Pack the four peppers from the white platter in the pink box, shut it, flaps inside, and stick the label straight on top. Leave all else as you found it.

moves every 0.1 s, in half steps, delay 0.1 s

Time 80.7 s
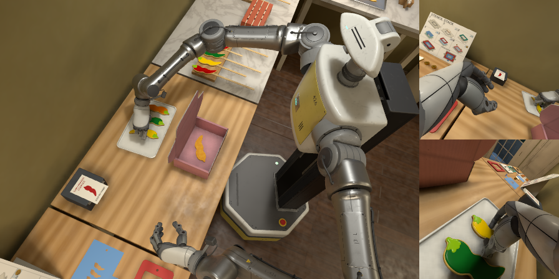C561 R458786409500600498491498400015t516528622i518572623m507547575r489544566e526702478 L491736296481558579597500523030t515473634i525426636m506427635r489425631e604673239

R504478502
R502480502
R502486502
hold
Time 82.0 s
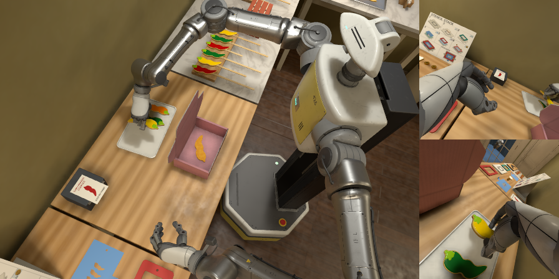C561 R462757408501600505479505402015t516528622i518572623m507547574r489545566e526674488 L491736296481558580597500523030t515473634i525426636m506427635r489425631e604673239

R551370493508528499500e522386522
R555374489506528499500e527388515
R560378484504530498500e529394507
R566382479504532498500e534396501
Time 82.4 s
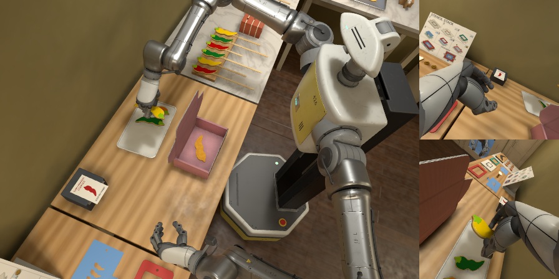C561 R472731407503599510460510409015t516528622i518572623m507547574r489545566e532650492 L491736296481558580597500523030t515473634i525426636m506427635r489425631e604673239

R577388474506534499500e535404495
R588402467508538499500e534410485
R599420460508540499500e529418473
R609444451510544499500
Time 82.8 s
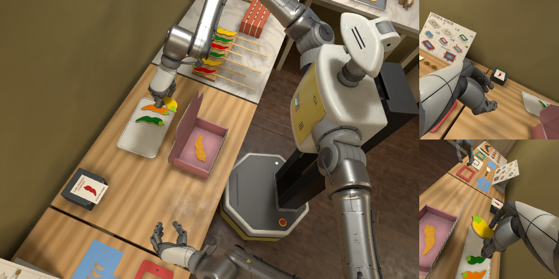C561 R488710401505599513439514422015t516528622i518572623m507547574r489545566e540630490 L491736296481558580597500523030t515473634i525426636m506427635r489425631e604673239

R616470443512546501500
R613512437514548501500
R603548438514548501500e478472379
R582584448512544503500e466502376
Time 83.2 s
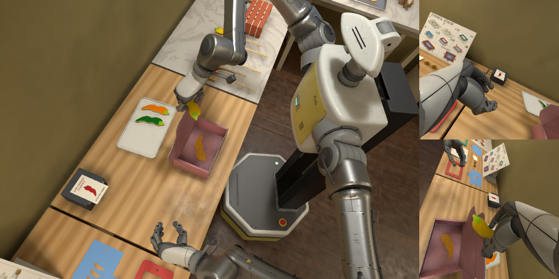C561 R511707389509598520417518448015t516528622i518572623m507547574r489545566e539620473 L491736296481558580597500523030t515473634i525426636m506427635r489425631e603673239

R562606466507540507500e457534389
R537622494501534510500e447570424
R515628516493528511500e445594462
R499632534485522513500e445618503
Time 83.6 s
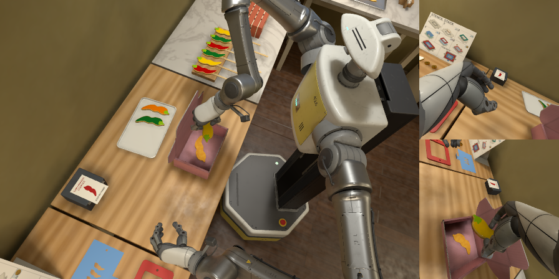C561 R521729384509597521405515472015t516528622i518572623m507547574r489545566e530631457 L491736296481557580597500523030t515473634i525426636m506427635r489425631e603673239

R492628539477516514500e450634535
R495610534472508515500
R498590524473504513500
R501552512483500508500
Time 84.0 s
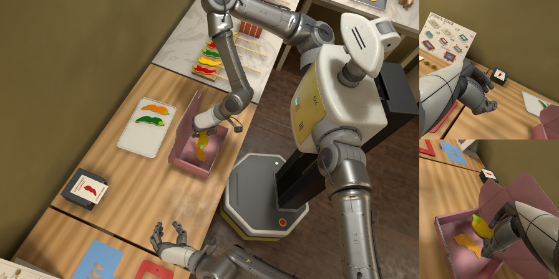C561 R519754389501600505402502480015t516528622i518572623m507547574r489545566e522657465 L491736296481558579597500523030t515473634i525426636m506427635r489425631e604673239

R501518506
R502500502498500502500
hold
hold
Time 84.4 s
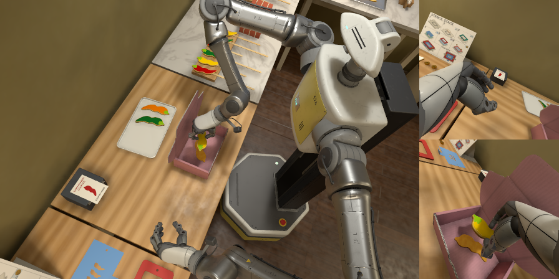C561 R519758390498600500402498480015t516528622i518572623m507547574r489545566e522662468 L491736296481558580597500523030t515473634i525426636m506427635r489425631e604673239

hold
hold
R502524502e497518490
R504552500e493544485
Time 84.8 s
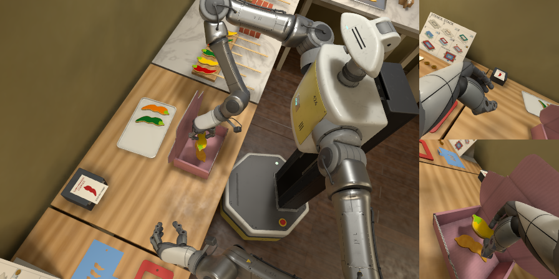C561 R519759390498600499402498480015t516528622i518572623m507547574r489545566e521663467 L491736296481558579597500523030t515473634i525426636m506427635r489425631e604673239

R504576500e491566485
R502582502e495576487
R502576504e497570492
R502564502e499558490
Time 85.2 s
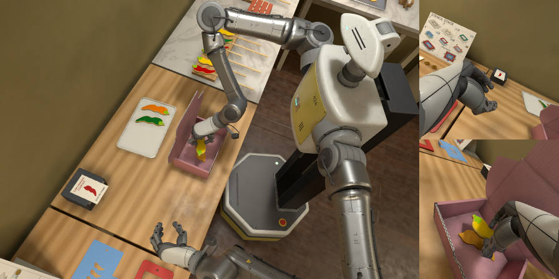C561 R519774390499600500402499480015t516528622i518572623m507547574r489545566e520677465 L491736296481558579597500523030t515473634i525426636m506427635r489425631e604673239

R502546502
R502532502t500502499i500498500
R502518502t500501500i500499500
Rt500499500i500501500
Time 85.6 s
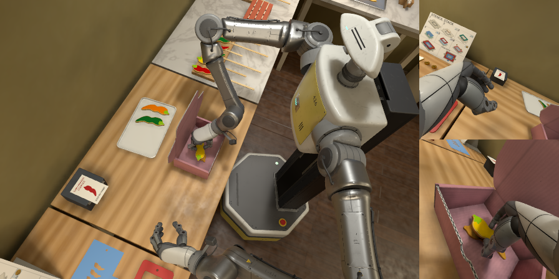C561 R519783390499600500402499480015t516528622i518572623m507547574r489545566e520683464 L491736296481558579597500523030t515473634i525426636m506427635r489425631e604673239

hold
Rt500499500
Rt500499500i500501500
Rt499497500i499503500
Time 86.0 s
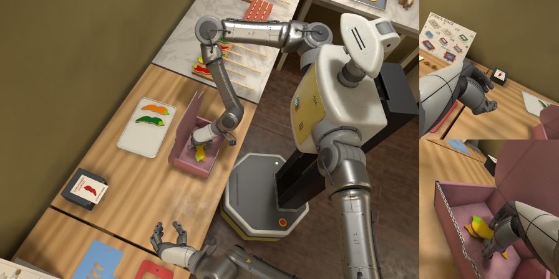C561 R519784390498600499402498480017t516527622i518574623m507547574r489545566e520684464 L491736296481558579597500523030t515473634i525426636m506427635r489425631e604673239

Rt499495500i499504500m500500501r500500501
Rm500500503r500499503
Rt500498500i500502500m500500505r500499504
Rr500499504
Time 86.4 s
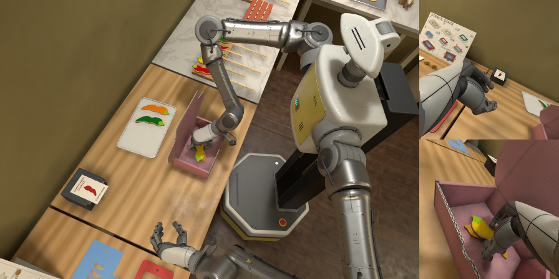C561 R519784390498600499402498480023t515523622i517577623m507547576r489544568e520684464 L491736296481558579597500523030t515473634i525426636m506427635r489425631e604673239

Ri500501500m500500503
hold
Rr500500501
hold
R502494502
R502478502
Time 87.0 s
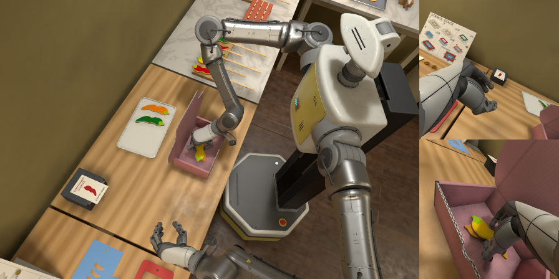C561 R519784390498600499402498480023t515523622i517579623m507547580r489543571e520684464 L491736296481558579597500523030t515473634i525426636m506427635r489425631e604673239

R502456502
R502426500e500436504 Le498502500
R502404500502498500500t500498500i500502500e502412502
R503386494511492495500t500497500i500503500e507380489
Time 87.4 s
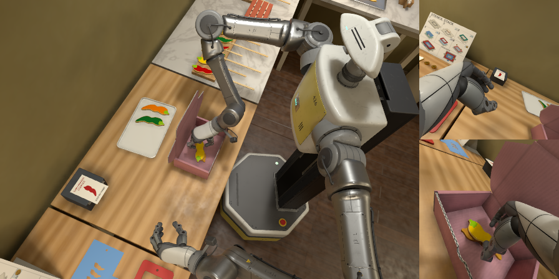C561 R519773390498600499402498480024t515523622i517579623m507547580r489543571e520672466 L491736296481558579597500523030t515473634i525426636m506427635r489425631e604673239

R501378488519484490500e516354478
R502370478525474486500e529338469
R503364472524466484500e545338472
R498360476518464484500e557348490
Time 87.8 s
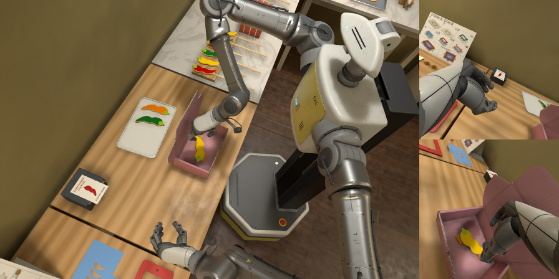C561 R519748387504599513406508468028t515520622i517581624m507547580r489543571e526641461 L491736296481558580597500523030t515473634i525426636m506427635r489425631e604673239

R489362487510464485500e565368515
R475366506501464488500e568394545
R459372524497464490500
R443394543493462493500
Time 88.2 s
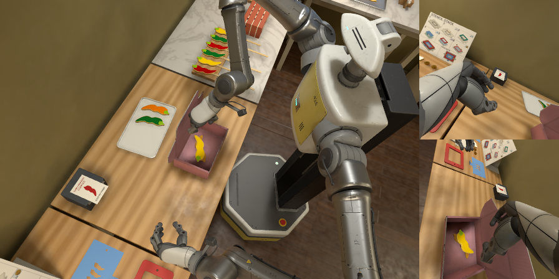C561 R516721386509597520418519446028t515520622i517582624m507547580r489543571e540618469 L491736296481557580597500523030t515473634i525426636m506427635r489425631e603673239

R432422554489462493500
R421466562488462495500
R413504568490462497500
R413546568492462497500
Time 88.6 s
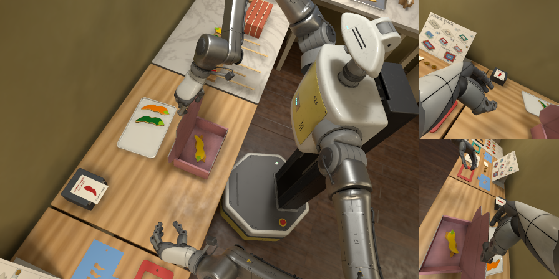C561 R501708396509598515437517425028t515520622i517582624m507547580r489543571e544621486 L491736296481558579597500523030t515473634i525426636m506427635r489425631e603673239

R415572564492464497500
R422592560494466499500e459598528
R430602557496468500500e460604520
R436608554496468502500e460612514
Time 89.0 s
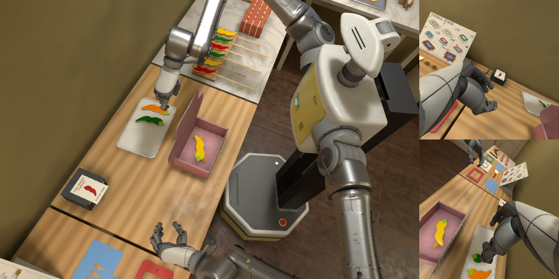C561 R484724408508599512458514411028t515520622i517582624m507547580r489543571e536640493 L491736296481558579597500523030t515473634i525426636m506427635r489425631e604673239

R440612552496470502500e467618513
R445614551494472503500e471622507
R449618549492472503500e478626502
R455620546489470505500e482634496
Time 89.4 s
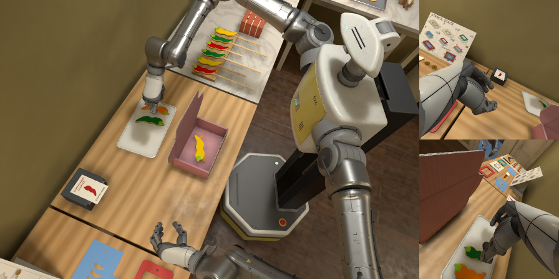C561 R471747418505599509477510403028t515520622i517582624m507547580r489543571e530664495 L491736296481558579597500523030t515473634i525426636m506427635r489425631e604673239

R464620541487470507500e489636491
R477606528485476507500e495616485
R488582517487482507500e501590486
R495542508491488505500e498550484
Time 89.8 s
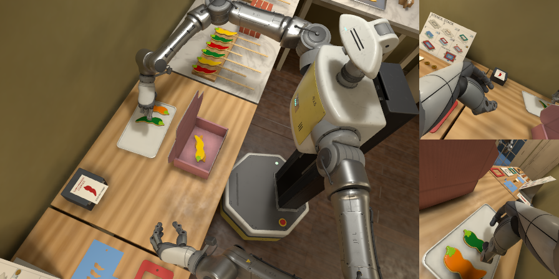C561 R464770425502600500495501400028t515520622i517582624m507547580r489543571e529687494 L491736296481558579597500523030t515473634i525426636m506427635r489425631e604673239

hold
hold
hold
hold
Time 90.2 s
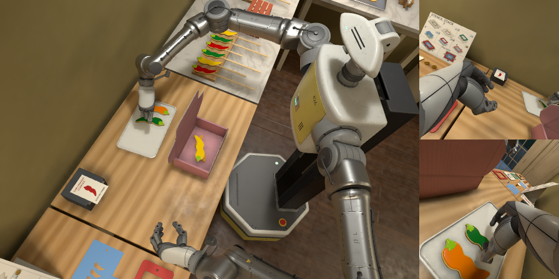C561 R463774425500600498499498400028t515520622i517582624m507547580r489543571e529690493 L491736296481558579597500523030t515473634i525426636m506427635r489425631e604673239

hold
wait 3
R502520502500502500500
R504542502
R504552500500502500500
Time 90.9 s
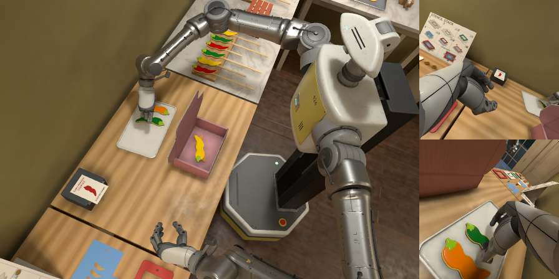C561 R463778425501600498498498400028t515520622i517582624m507547580r489543571e529693492 L491736296481558579597500523030t515473634i525426636m506427635r489425631e604673239

R504544500
R504536502
R504528502
R502516502
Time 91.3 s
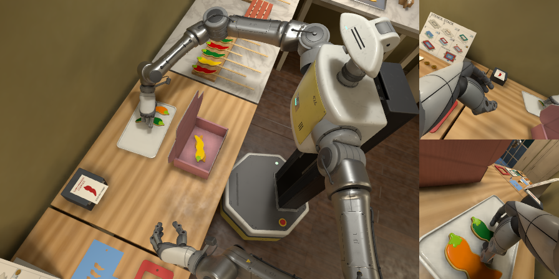C561 R463786425500600498498498400028t515520622i517582624m507547580r489543571e530699490 L491736296481558579597500523030t515473634i525426636m506427635r489425631e604673239

hold
Ri499500500
Rt500502500i499498500
Rt501505500i500495500
hold
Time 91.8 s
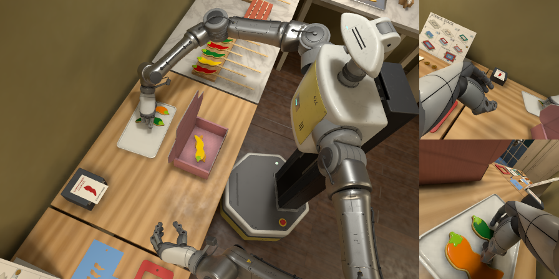C561 R463786425500600498498498400027t515521622i517581623m507547580r489543571e529699490 L491736296481558579597500523030t515473634i525426636m506427635r489425631e604673239

hold
Rt500504501i500496501
Ri500496501
Rt500504501i500496501
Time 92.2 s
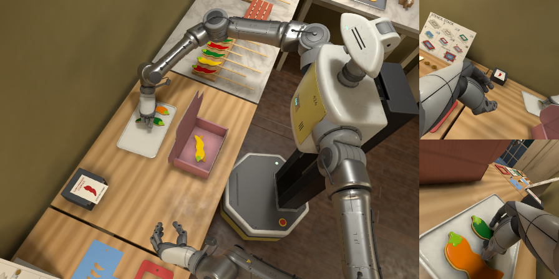C561 R463786425500600498498498400020t516526622i517577623m507547580r489543571e530699490 L491736296481558580597500523030t515473634i525426636m506427635r489425631e604673239

Rt501504500i501495500
Rt501505500i501495500
Rt500501500i500499500
Rt500502499i500498499m500500499r500500499
Rm500500497r500500497
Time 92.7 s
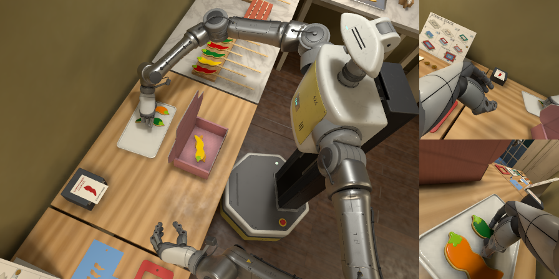C561 R463786425500600498498498400015t516529622i518573623m507547580r489543571e530699490 L491736296481558580597500523030t515473634i525426636m506427635r489425631e604673239

Rt500503500i500497500m500500496
Rr500500497
R504502502m500500497r500501497
R504498502
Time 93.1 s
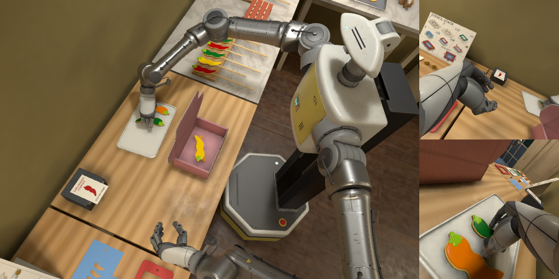C561 R463786425500600498498498400015t516529622i518573623m507547576r489544567e530699490 L491736296481558580597500523030t515473634i525426636m506427635r489425631e604673239

R504494502
R504488502
R504484502e496486498
R502480502
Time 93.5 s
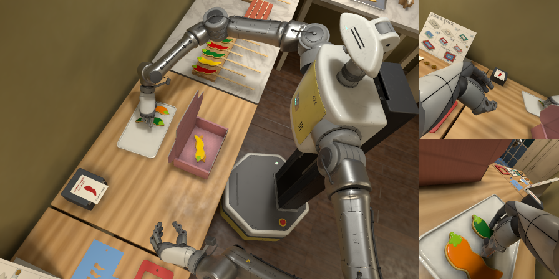C561 R464785425500600498498498400015t516529622i517573624m507547574r489544566e529697490 L491736296481558579597500523030t515473634i525426636m506427635r489425631e604673239

R502480500
R502484500
hold
hold
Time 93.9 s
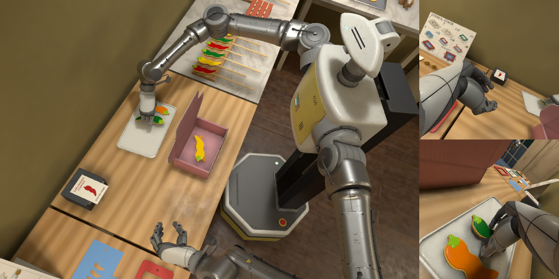C561 R463782425500600498498498400015t516529622i517573624m507547574r489544566e529695491 L491736296481558579597500523030t515473634i525426636m506427635r489425631e604673239

hold
hold
hold
R504500500
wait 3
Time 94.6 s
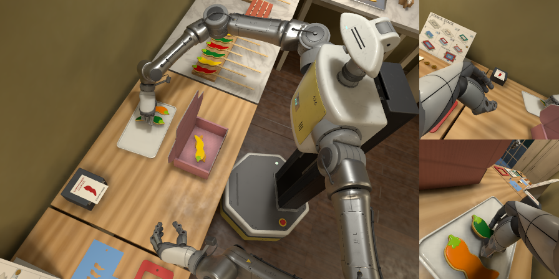C561 R464783425500600498498498400015t516529622i517573624m507547574r489544566e529695491 L491736296481558579597500523030t515473634i525426636m506427635r489425631e604673239

R502470502
R504442500500502500500
R506412501506508501500e498430518
R510396499510516501500e498408518
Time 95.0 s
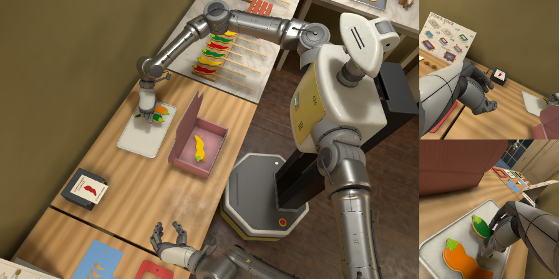C561 R464773425500600500496500400015t516529622i517573624m507547574r489544566e530688494 L491736296481558580597500523030t515473634i525426636m506427635r489425631e604673239

R515382495512522501500e506390519
R523378492512524499500e513384515
R529376491510526499500e515384510
R535376487508526499500e521388506
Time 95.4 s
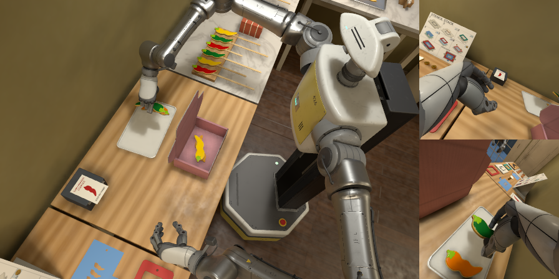C561 R467752424500600508481507402015t516529622i517573624m507547574r489544566e531670497 L491736296481558580597500523030t515473634i525426636m506427635r489425631e604673239

R540380484506528499500e526394503
R542380480506530499500e530396497
R547384475506530501500e533398491
R554390467506532501500e536402483
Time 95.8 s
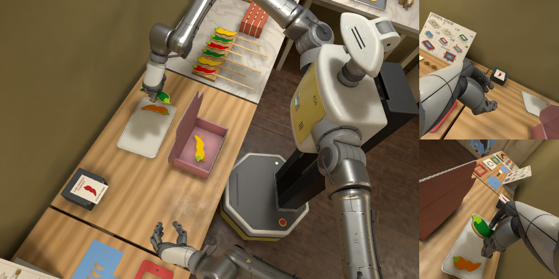C561 R476725420502599513460513409015t516529622i517573624m507547574r489544566e539641499 L491736296481558580597500523030t515473634i525426636m506427635r489425631e604673239

R562398460506534501500e536406478
R571408451506536501500e535410467
R580422442506536501500e530414457
R589440437508536501500
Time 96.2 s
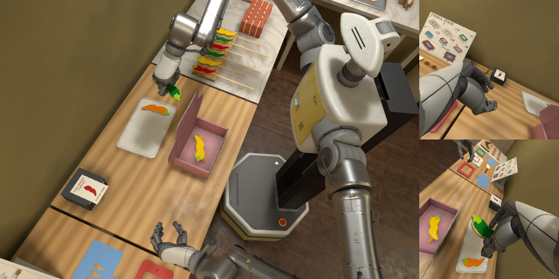C561 R490706410504599516439515423015t516529622i517573624m507547574r489544566e547621493 L491736296481558580597500523030t515473634i525426636m506427635r489425631e604673239

R596462429512538501500
R596482423512538503500
R594508421512536505500
R590532423512534505500e492466375
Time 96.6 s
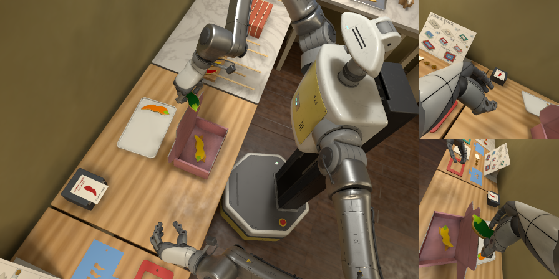C561 R509701395507597523420519443015t516529622i517573624m507547574r489544566e549609476 L491736296481558580597500523030t515473634i525426636m506427635r489425631e603673239

R579558430512532505500
R569578437509530507500
R553598455503528508500
R537612476499528510500
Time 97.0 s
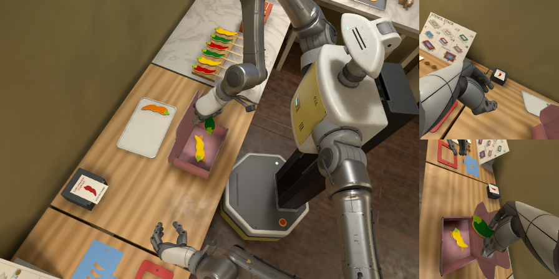C561 R523717382507596528409518462015t516529622i517573624m507547574r489544566e545609450 L491736296481558580597500523030t515473634i525426636m506427635r489425631e603673239

R514618505493524511500e441580442
R495618526487520511500e436594481
R482616542479518510500
R479614546473514509500
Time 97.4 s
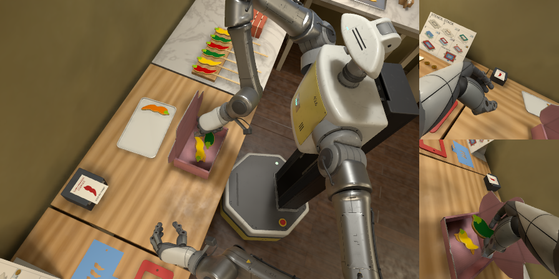C561 R523741384504598520403509476015t516529622i517573624m507547574r489544566e532628445 L491736296481558580597500523030t515473634i525426636m506427635r489425631e603673239

R482600540469510509500
R489584531467506509500e461624572
R496550518477504506500e479578548
hold
